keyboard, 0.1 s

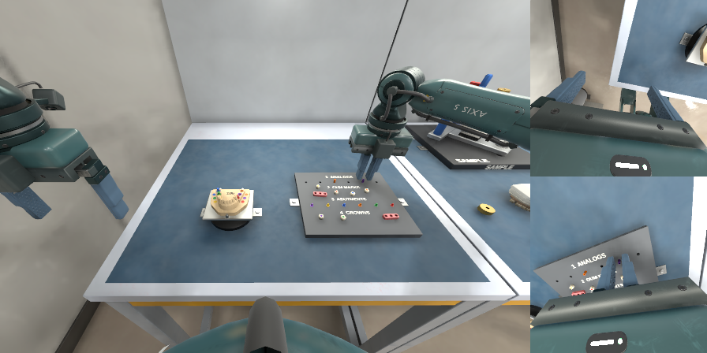R 250 319 390, 0 100 -1, 99 0 -14, 13. L -276 228 197, 0 100 0, 100 0 0, 110. Base. Head 0 40. Camera 352, 0 64 77, 100 0 0

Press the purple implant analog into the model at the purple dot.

R> f1
